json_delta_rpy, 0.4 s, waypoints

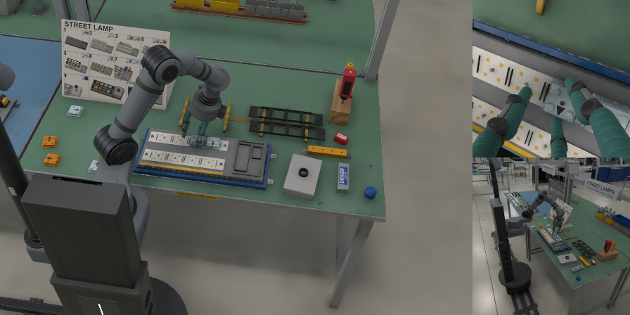R 470 -166 68, -2 27 -96, 87 -47 -15, 52. Base. Camera -782 -449 1453, 65 6 -76, 14 -99 3

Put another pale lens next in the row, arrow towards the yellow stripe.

{"arm": {"position": {"x": 0.1, "y": 0.1, "z": 6.3}, "grip": 0.50}}
